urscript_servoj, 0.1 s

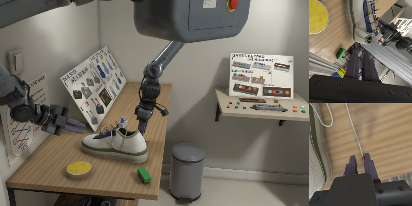R joints 61 29 -122 93 -33 -33 113, 350 -132 53, 16 9 -98, 53 -85 0, 20. L joints 50 63 -102 98 -26 33 -53, 306 195 185, -14 -83 -54, 22 -55 80, 12. Torso joints 644. Base. Camera -542 642 648, 68 -64 -36, -68 -73 3
servoj([1.0603, 0.5009, -2.1353, 1.6278, -0.5682, -0.5715, 1.9730]) # right
rq_move(201) # right
servoj([0.8767, 1.1072, -1.7722, 1.7068, -0.4591, 0.5724, -0.9237]) # left
rq_move(222) # left
set_torso([0.644])
set_base([0.000, 0.000, 0.0000])

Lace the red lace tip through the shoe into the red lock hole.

servoj([1.0441, 0.4959, -2.1444, 1.5915, -0.5293, -0.5483, 1.9317]) # right
